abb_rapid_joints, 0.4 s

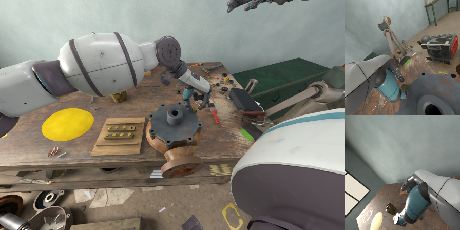R joints 33 137 -50 88 -134 -66 -34, 547 -679 507, 31 87 -38, 94 -34 -2, 84, tips 21 6 153, 30 110 155, 6 110 155. L joints 118 0 -88 99 111 -57 -33, 427 -357 205, -3 -4 -100, 59 81 -5, 12, tips 21 -35 153, 23 -80 155, 9 -54 86. Torso joints 426. Base. Head -38 48. Camera 202 -49 557, 52 -42 -74, -62 -78 0
T_ROB_R: MoveAbsJ [33.3,137.2,-50.1,87.9,-133.7,-66.1,-33.8], vmax, fine, tool0;
T_ROB_R: g_MoveTo 83.9;
T_ROB_R: Set_thumb [21.0,5.8,153.2];
T_ROB_R: Set_index [30.2,109.9,155.0];
T_ROB_R: Set_middle [5.7,110.2,154.8];
T_ROB_L: MoveAbsJ [118.3,-0.1,-88.4,98.9,110.7,-56.7,-33.1], vmax, fine, tool0;
T_ROB_L: g_MoveTo 12.3;
T_ROB_L: Set_thumb [21.3,-34.6,153.0];
T_ROB_L: Set_index [23.4,-80.5,154.7];
T_ROB_L: Set_middle [8.8,-54.1,86.4];
Set_torso [426.2];
Set_base [0.0,0.0,0.0];
Set_head [-38.4,48.0];

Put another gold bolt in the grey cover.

T_ROB_R: MoveAbsJ [33.3,137.1,-50.1,88.0,-133.7,-66.1,-33.9], vmax, fine, tool0;
T_ROB_R: g_MoveTo 83.5;
T_ROB_R: Set_thumb [20.6,5.7,153.2];
T_ROB_R: Set_index [30.2,110.1,154.9];
T_ROB_R: Set_middle [5.5,110.9,154.8];
T_ROB_L: MoveAbsJ [120.6,0.3,-85.8,98.6,113.3,-59.0,-32.8], vmax, fine, tool0;
T_ROB_L: g_MoveTo 11.9;
T_ROB_L: Set_thumb [21.6,-34.7,153.1];
T_ROB_L: Set_index [23.5,-80.3,154.6];
T_ROB_L: Set_middle [8.8,-54.3,91.1];
Set_torso [427.0];
Set_base [0.1,0.0,0.0];
